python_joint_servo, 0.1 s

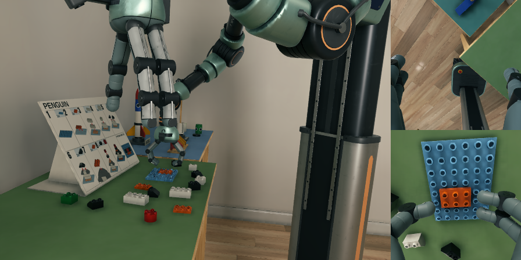R joints -37 44 94 42 -56 42, 203 -464 39, 0 0 -100, 79 -62 0, 50, tips 0 -34 131, 12 33 133, -12 33 133. L joints 39 -6 76 -6 -115 92, 593 189 315, 0 0 -100, 0 -100 0, 126, tips 0 75 145, 12 -74 147, -12 -74 147. Torso joints 863. Base. Camera 739 558 349, -53 -83 -15, -84 53 6
right.servo_j([-0.652, 0.762, 1.643, 0.727, -0.973, 0.727])
right.gripper.move(0.050)
right.move_thumb(0.000, -0.034, 0.131)
right.move_index(0.012, 0.033, 0.133)
right.move_middle(-0.012, 0.033, 0.133)
left.servo_j([0.679, -0.112, 1.327, -0.097, -2.008, 1.601])
left.gripper.move(0.126)
left.move_thumb(0.000, 0.075, 0.145)
left.move_index(0.012, -0.074, 0.147)
left.move_middle(-0.012, -0.074, 0.147)
torso.move(0.863)
base.move(0.000, 0.000, 0.000)

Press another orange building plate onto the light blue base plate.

right.servo_j([-0.557, 0.708, 1.735, 0.655, -1.142, 0.844])
right.gripper.move(0.051)
left.servo_j([0.681, -0.110, 1.323, -0.094, -2.005, 1.601])
